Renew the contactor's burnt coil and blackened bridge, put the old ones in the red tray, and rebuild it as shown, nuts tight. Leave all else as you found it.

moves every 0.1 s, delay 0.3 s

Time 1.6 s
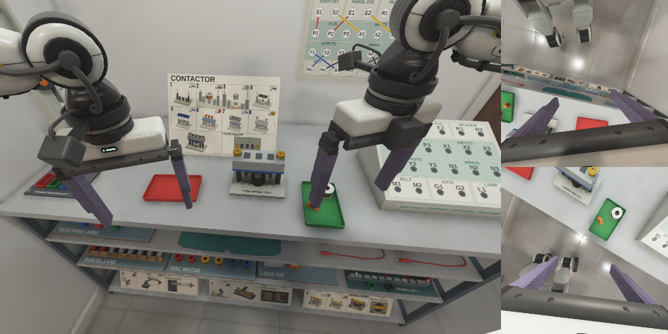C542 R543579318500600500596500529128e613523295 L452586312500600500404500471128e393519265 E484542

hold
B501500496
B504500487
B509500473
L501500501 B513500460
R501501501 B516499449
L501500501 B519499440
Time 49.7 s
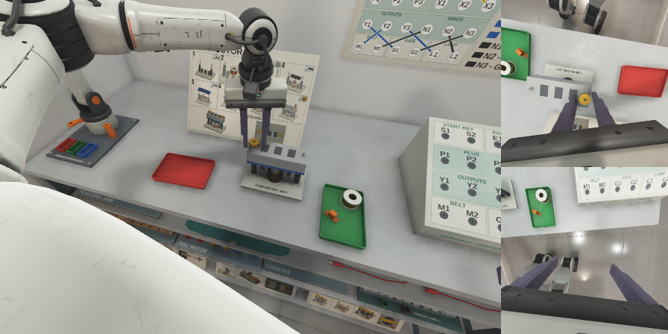C550 R591577261500600500588500452128e624521195 L500605358500600500404500528037e429530333 E529549

L500500500500530500500
L499501500500516500500
hold
hold
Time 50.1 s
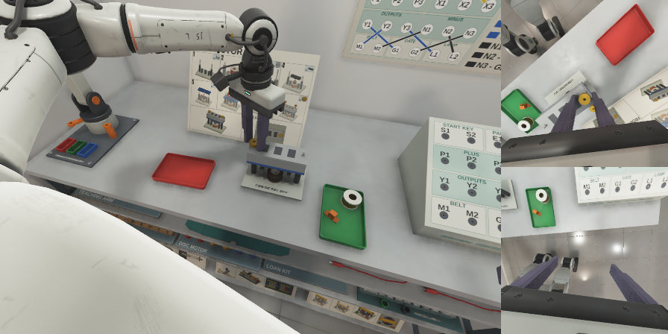C550 R591577261500600500588500452128e624521195 L500605359500600500438500579031e430531333 E529549

hold
hold
L500500500500481500500
L500500500500460500500
L500500500500450500500e499496499
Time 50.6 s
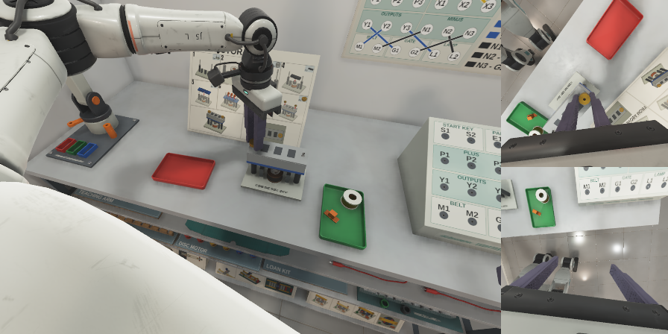C550 R591577261500600500588500452128e624521195 L500605359500600500446500584027e430531333 E529549

L500500500500446500500
L500500500500444500500
L500500500500443500500
L500500500500443500500e499495499
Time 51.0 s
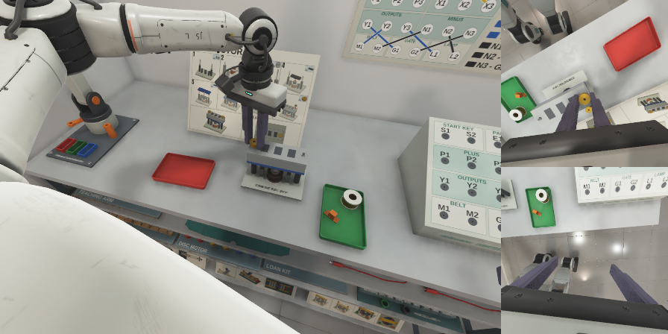C550 R591576261500600500588500452128e624521195 L500605359500600500404500529027e430530333 E529549

L500500500500443500500
L500500500500443500500
L500500500500444500500
L500500500500444500500e500495499
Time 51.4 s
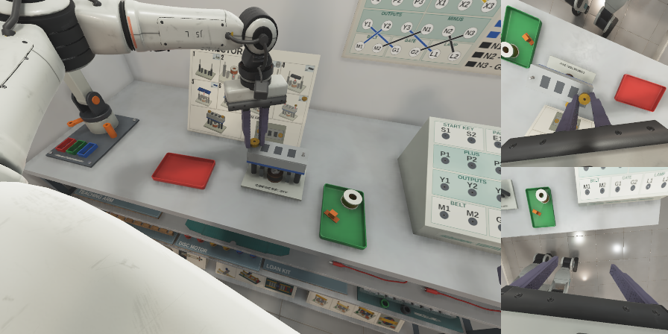C550 R591576261500600500588500452128e624521195 L500605359500600500411500455027e430528333 E529549

L501500500500443500500
L501500500500443500500
L501500500501443500500
L501500500501443500500
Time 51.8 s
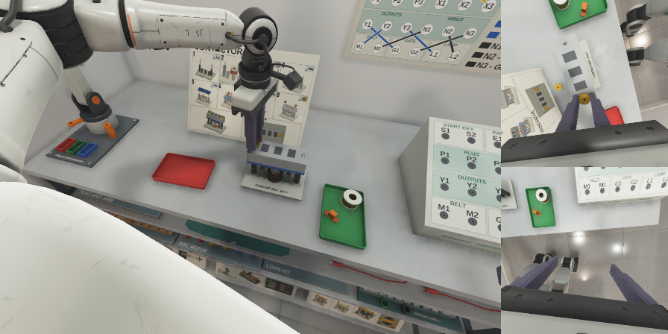C550 R591577261500600500588500452128e624521195 L500605359500600500476500403027e430527333 E529549

L501500501501444500500e501494499
L501500501501444500500
L500500501501443500500
L500500501501443500500
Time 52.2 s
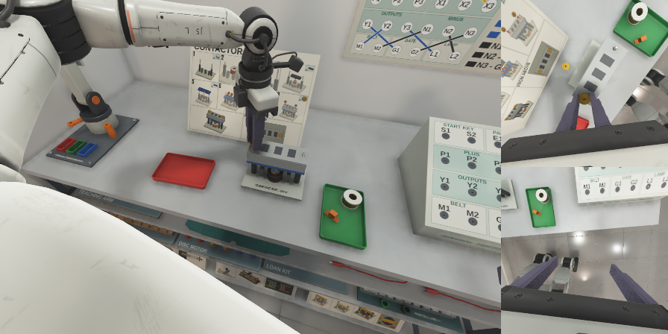C550 R591576261500600500588500452128e624521195 L500605358500600500566500425027e431526333 E529549

L500500501501443500500e501494499
L500500501501443500500
L500500501500443500500
L500500501500443500500
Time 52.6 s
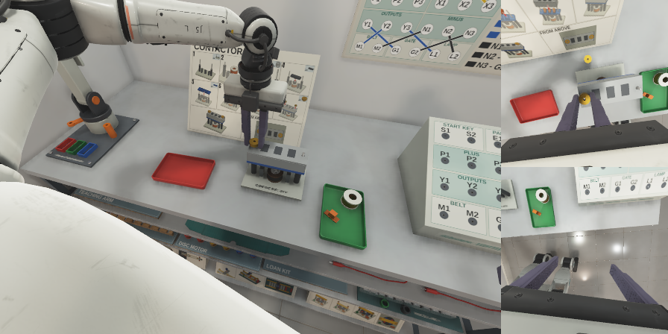C550 R591576261500600500588500452128e624521195 L500605358500600500600500491027e431524332 E529549

L500500501500444500500e502494499
L500500501500444500500
L500500501500445500510
L500500501500456500500
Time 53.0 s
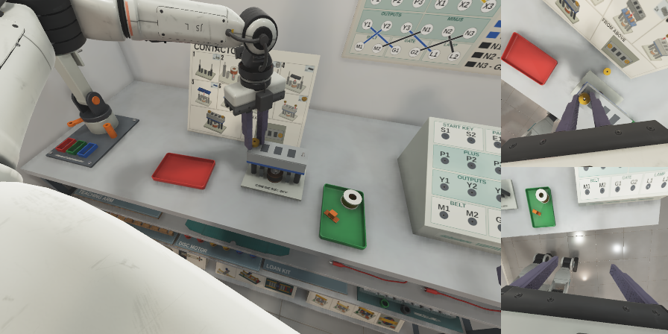C550 R591577261500600500588500452128e624521195 L500605358500600500564500577027e432522332 E529549

L500500500500469500500e502494499
L500500500500484500500
L500500500500495500500
L499501500
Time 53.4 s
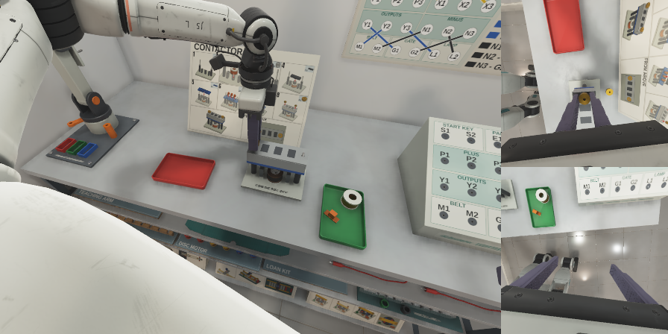C550 R591577261500600500588500452128e624521195 L500605358500600500502500600027e432520332 E529549

hold
hold
hold
L500500500500520500500
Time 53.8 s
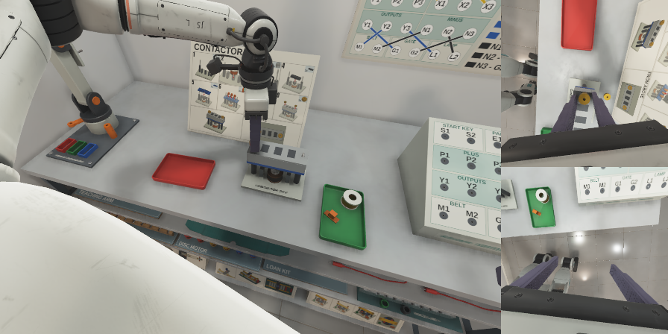C550 R591577261500600500588500452128e624521195 L500605359500600500498500600037e432520332 E529549

L500500500500540500500
L500500500500550500500
L500500500500554500500
L500500500500556500500
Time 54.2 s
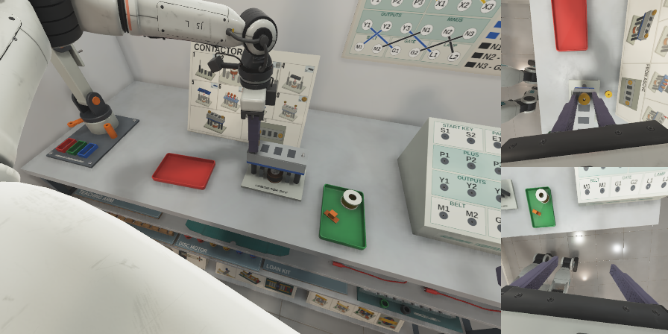C550 R591577261500600500588500452128e624521195 L500605359500600500527500596037e432521332 E529549

L500500500500556500500e499502500
L500500500501557500500
L500500500501557500500
L500500500500556500500
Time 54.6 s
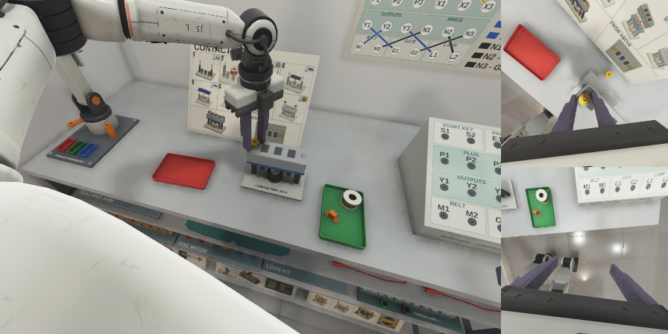C550 R591577261500600500588500452128e624521195 L500605359500600500594500534037e431523332 E529549

L500500500500556500500
L500500500500557500500
L501500500500557500500e500500500
L500500500500557500500
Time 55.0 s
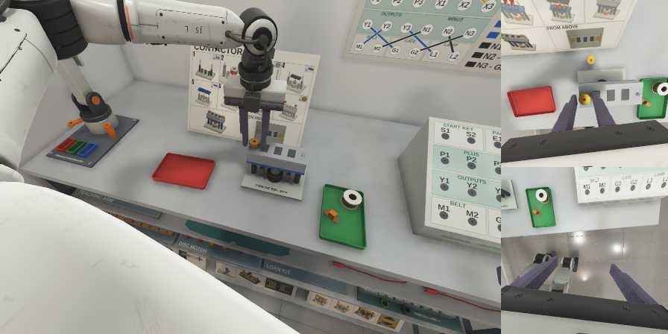C550 R591577261500600500588500452128e624521195 L500605358500600500587500451037e430525332 E529549

L500500500500557500500
L500501500500556501500
L500500500500556501500
L500500500500557500500
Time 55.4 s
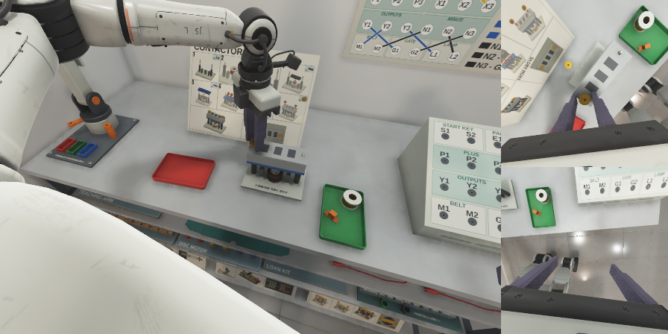C550 R591577261500600500588500452128e624521195 L500605358500600500519500402037e430526333 E529549

L500500500500557500500e499501500
L500500500500557500500
L500499500500556500500
L500500500500556500500
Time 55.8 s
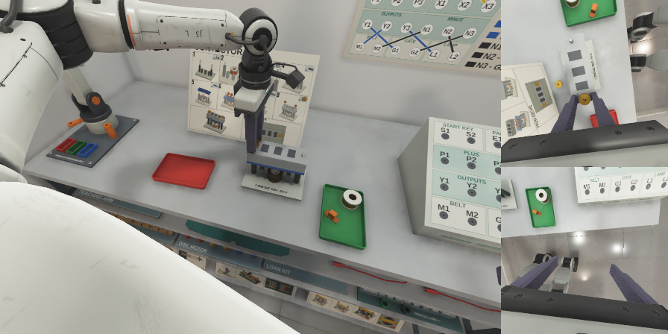C550 R591577261500600500588500452128e624521195 L500605359500600500446500416037e430528333 E529549

L500500500500557501500
L500500500500557501500e501501500
L500500500500556500500
L500500500500556500500
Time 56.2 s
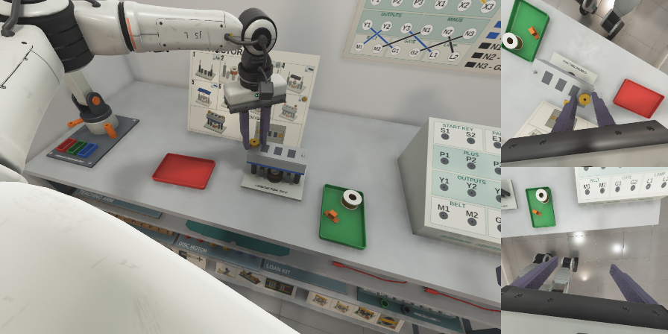C550 R591577261500600500588500452128e624521195 L500605358500600500400500497037e430530333 E529549

L500500500500555500463
L500500500500544501500
L500500500500530501500e501498500
L500500500500516500500
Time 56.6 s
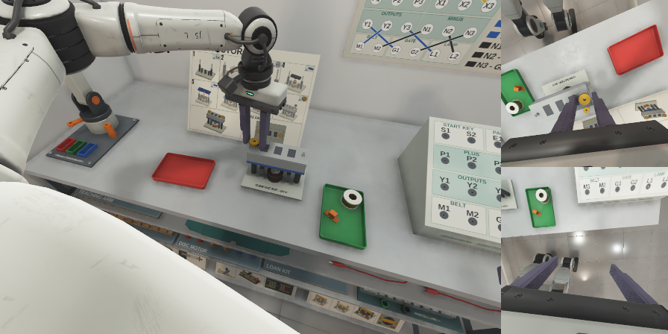C550 R591576261500600500588500452128e624521195 L500604358500600500424500565037e430531333 E529549

hold
hold
L500500500500500500500
hold
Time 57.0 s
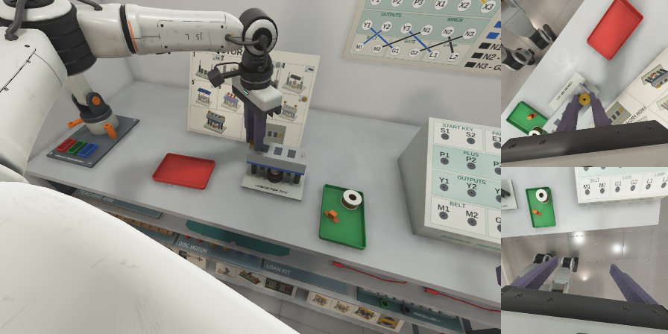C550 R591577261500600500588500452128e624521195 L500605358500600500446500584026e430531333 E529549

hold
L500500500500481500500
L500500500500460500500
L500500500500450500500
L500500500500446500500e499496499
L500500500500444500500
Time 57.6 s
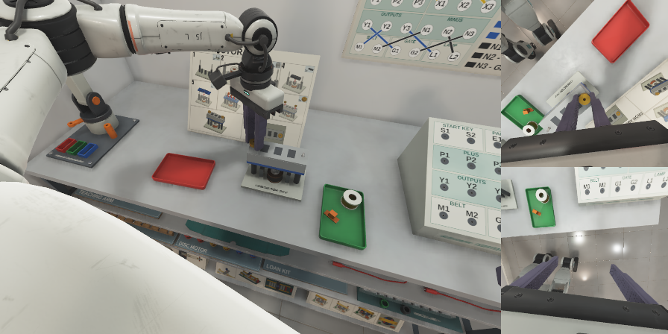C550 R591577261500600500588500452128e624521195 L500605358500600500418500557026e430531333 E529549

L500500500500443500500
L500500500500443500500
L500500500500443500500e500494499
L500500500500443500500
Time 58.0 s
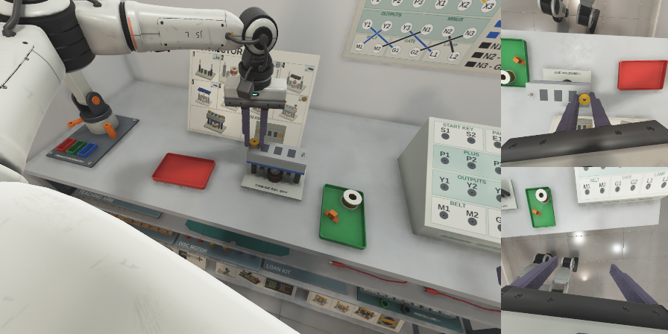C550 R591577261500600500588500452128e624521195 L500605358500600500401500486026e430530333 E529549

L500500500500444500500
L500500500501444500500
L500500500501443500500
L500500500500443500500e500495499
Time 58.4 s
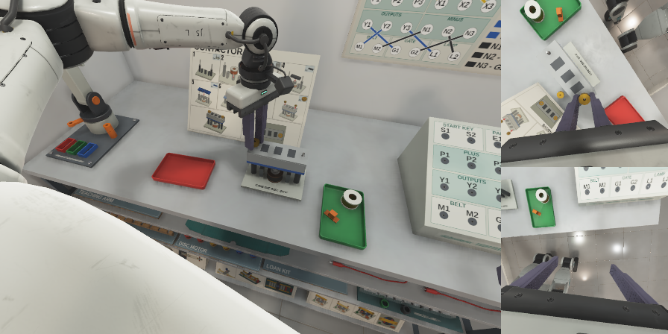C550 R591577261500600500588500452128e624521195 L500605358500600500446500416026e430528333 E529549

L500500500501443499500
L500500500501443500500
L500500500500444500500
L500500500500444500500
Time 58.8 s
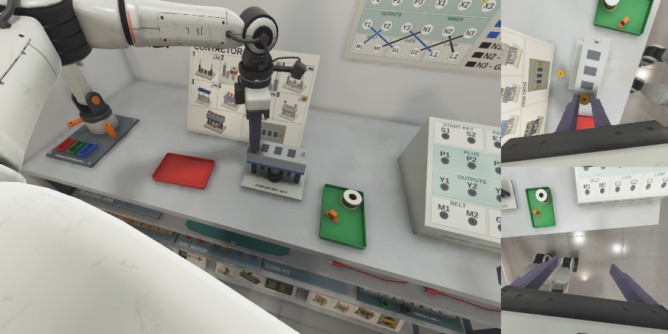C550 R591577261500600500588500452128e624521195 L500604358500600500539500408026e430526333 E529549

L500500500500443500500e501494499
L500500500500443500500
L500500500500443500500
L500500500500443500500
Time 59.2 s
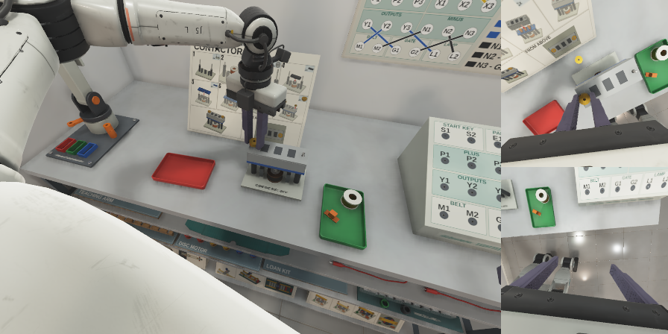C550 R591577261500600500588500452128e624521195 L500604358500600500591500460026e431525332 E529549

L500500500500444500500e502493499
L500500500500444500500
L500500500500443500500
L500500500500443500500
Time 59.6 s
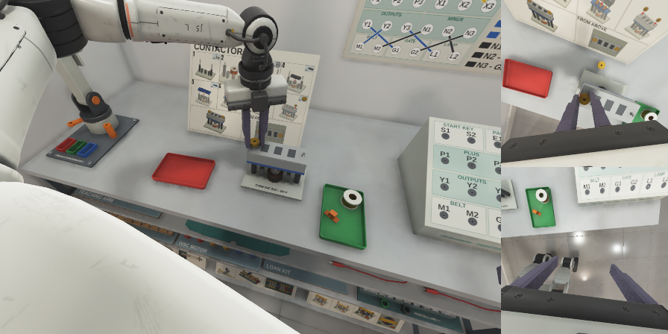C550 R591577261500600500588500452128e624521195 L500605358500600500590500543026e431523332 E529549

L500500500500445500511
L500500500500456500500
L500500500500470500500e502495499
L500500500501484500500
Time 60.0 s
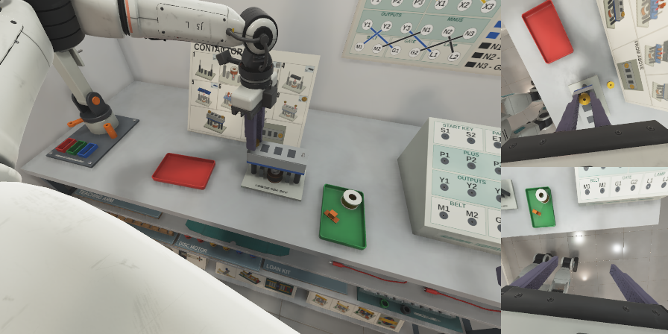C550 R591577261500600500588500452128e624521195 L500605358500600500527500596026e432521332 E529549

hold
hold
hold
hold
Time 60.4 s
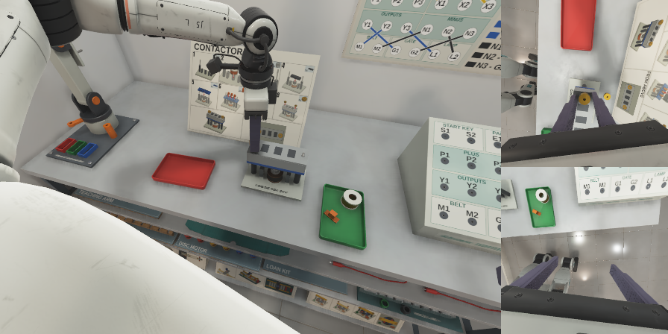C550 R591577261500600500588500452128e624521195 L500605358500600501498499600037e432520331 E529549

hold
L500500500499519500500
L500500500499539500500
L500501500500550500500
L500501501501555500500
L500500500500557500500e498502500
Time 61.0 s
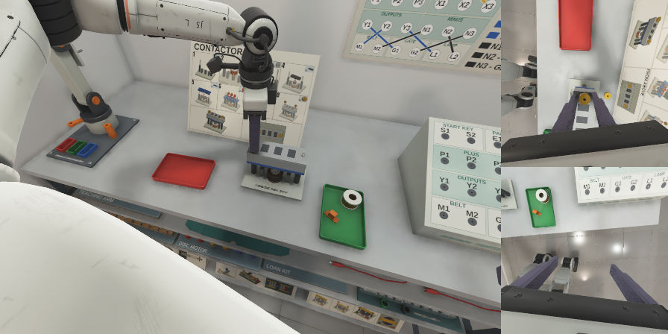C550 R591577261500600500588500452128e624521195 L500604358500600500527500596037e432521332 E529549

L500500500500557500500
L501499500500556500500
L500500500500556500500
L500500500500557500500
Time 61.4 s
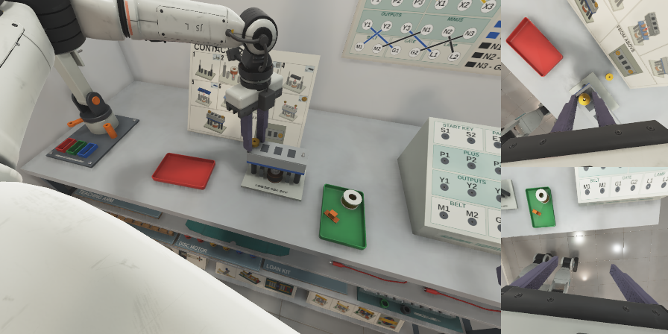C550 R591577261500600500588500452128e624521195 L500605359500600500590500543037e431523332 E529549

L500500500500557500500
L500500500500557500500e499502500
L499501500500557500500
L500500500500557500500
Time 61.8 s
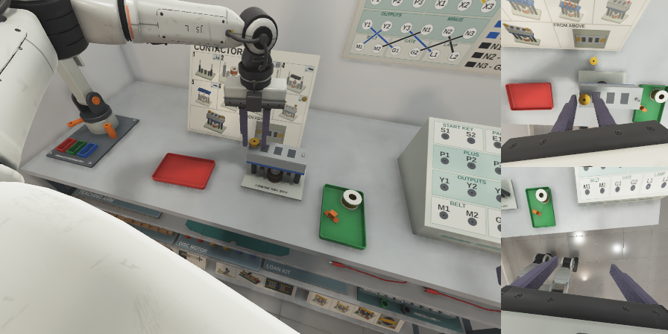C550 R591577261500600500588500452128e624521195 L500604358500600500592500460037e431526333 E529549

L500500500500556500500
L500500500500556500500e499501500
L500500500500557500500
L501500500500557500500
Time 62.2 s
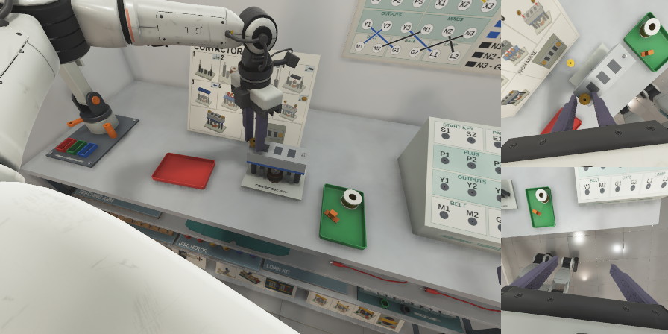C550 R591577261500600500588500452128e624521195 L500604358500600500539500408037e430527333 E529549

L500500500500556500500
L500500500500556500500
L500500500500557500500e500500500
L500500500500557500500
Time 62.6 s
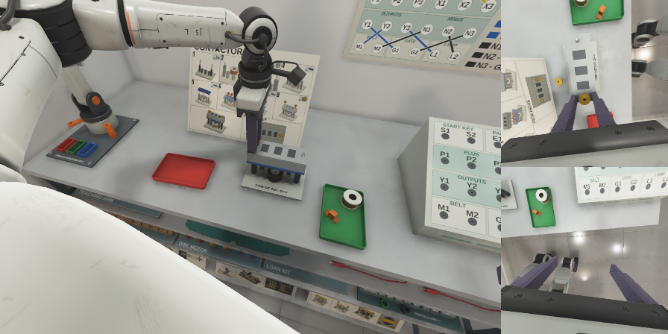C550 R591577261500600500588500452128e624521195 L500605359500600500455500411037e430528333 E529549

L500500500500557500500
L499500500500557501500
L500500501500556501500
L501500500500556500500
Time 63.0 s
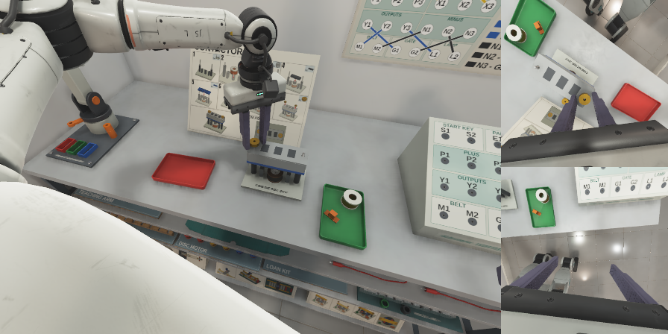C550 R591577261500600500588500452128e624521195 L500604358501600500403500476037e430529333 E529549

L500501500500555500463e500500500
L499500500500544500500
L500499500500530500500
L500500500500516500500
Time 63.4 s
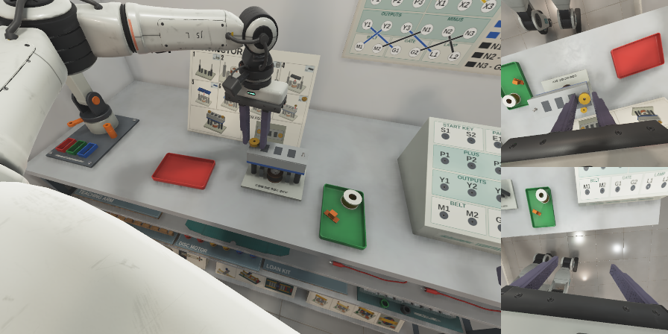C550 R591577261500600500588500452128e624521195 L500605358500600500418500558037e430531333 E529549

hold
hold
hold
hold
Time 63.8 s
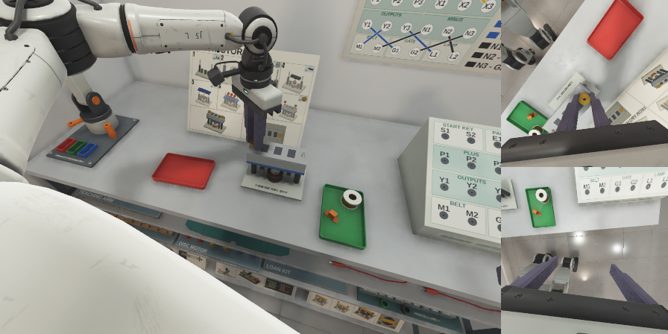C550 R591577261500600500588500452128e624521195 L500604359500600500446500584026e430531333 E529549

L500500500500481500500
L500500500500461500500
L500500500500450500500
L500500500500445500500e502496500
L500500500500443500500
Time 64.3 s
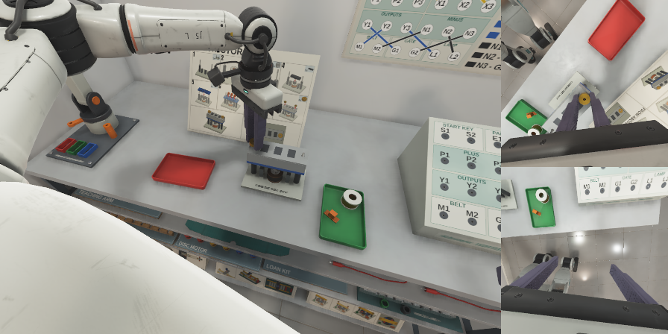C550 R591577261500600500588500452128e624521195 L500604359500600500431500572026e430531333 E529549

L500500500500443500500
L500500500500444500500
L500500500500444500500e500494499
L500500500500443500500
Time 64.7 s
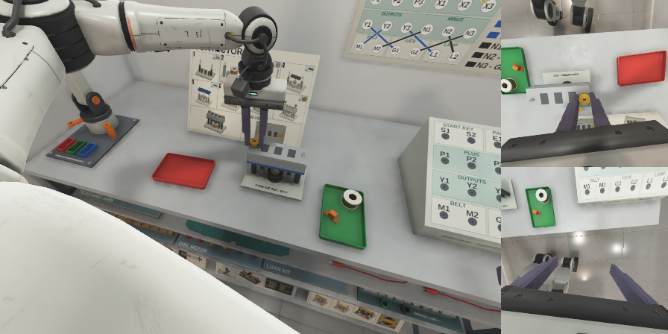C550 R591577261500600500588500452128e624521195 L500604359500600500400500497026e430530333 E529549

L500500500500443500500
L500500500500443500500
L501500500500443500500
L501500500500443500500e500495499
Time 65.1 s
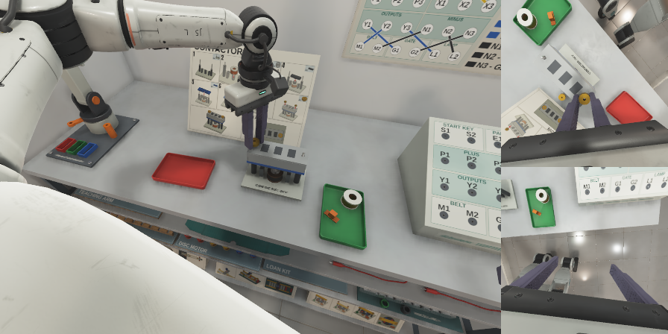C550 R591577261500600500588500452128e624521195 L500604359500600500437500422026e430528333 E529549

L501500500500443499500
L501500500500443500500
L501500501500443500500
L501500501500443499500e500494499
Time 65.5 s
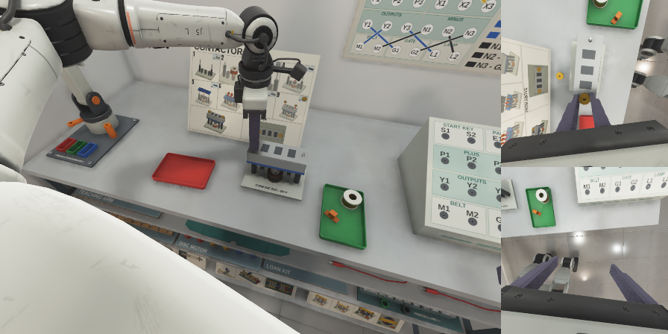C550 R591577261500600500588500452128e624521195 L500604358500600500518500402026e430527333 E529549

L500500501501443499500
L500500501501444500500
L500500501500444500500
L500500501500443500500
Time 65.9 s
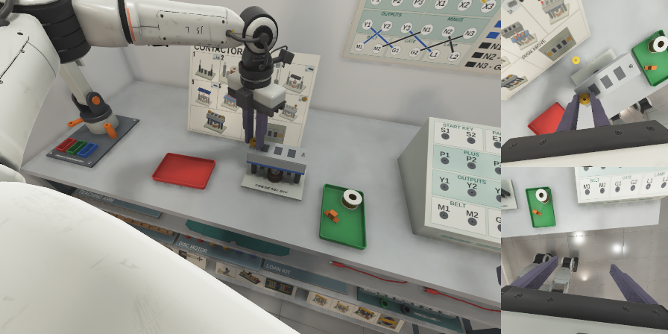C550 R591577261500600500588500452128e624521195 L500604358500600500587500450026e431525333 E529549

L500500501500443500500e503493499
L500500501500443500500
L500500501500443500500
L500500501500443500500
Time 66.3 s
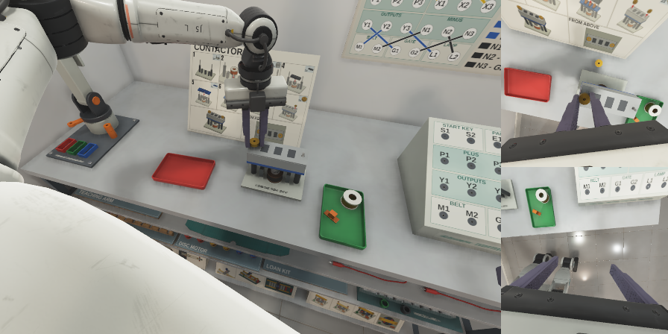C550 R591577261500600500588500452128e624521195 L500604358500600500590500543026e431523332 E529549

L500500501500445500511
L500500501500456500500
L500500501500469500500e502495499
L500500500500484500500
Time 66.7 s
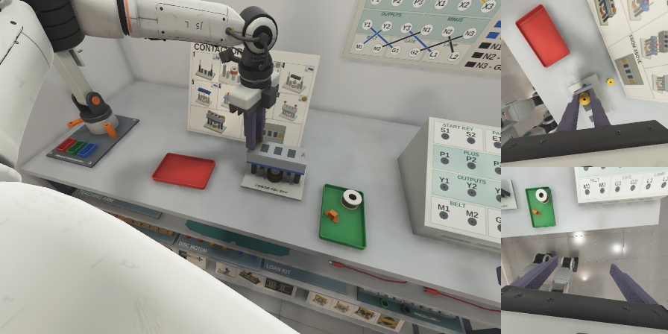C550 R591577261500600500588500452128e624521195 L500604358500600500536500593026e432521332 E529549

L500501499500495500500
hold
L499500500
hold
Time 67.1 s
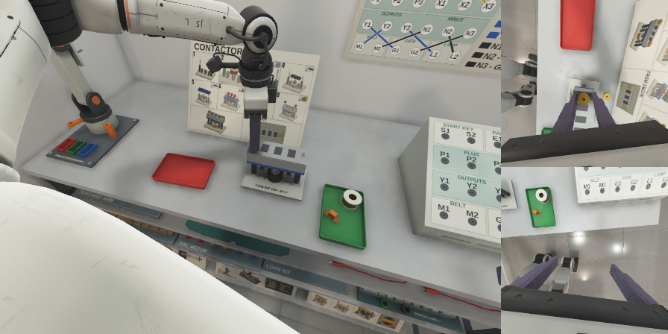C550 R591577261500600500588500452128e624521195 L500604359500600500498500600037e432520332 E529549

L500500500
hold
hold
L500500500500520500500
